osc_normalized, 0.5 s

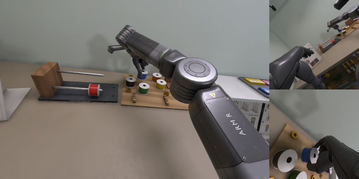R 732 -335 883, -30 -34 -89, 78 -63 -2, 31, tips 15 15 124, 15 79 125, 6 43 68, -9 40 61, -20 40 55. L 200 331 1066, 45 -21 -87, -79 37 -50, 96, tips 15 12 123, 21 -106 124, 4 -106 125, -13 -107 122, -28 -104 102. Base. Head -24 20. Camera 240 -37 1172, 71 -39 -59, -39 -91 13

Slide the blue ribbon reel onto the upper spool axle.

[-0.025, 0.165, 0.136, 0.509, -0.124, -0.037, 0.66, 0.000, 0.000, 0.000, 0.000, 0.000, 0.000, 0.000, 0.001, -0.027, -0.005, 0.005, -0.019, -0.004, 0.006, -0.015, 0.000, 0.000, 0.000, 0.000, 0.000, 0.000, -1.00, 0.000, 0.000, 0.000, 0.000, 0.000, 0.000, 0.000, 0.000, 0.000, 0.000, 0.000, 0.000, 0.000, 0.000, 0.000, 0.000, 0.000, 0.000, 0.000, 0.000]
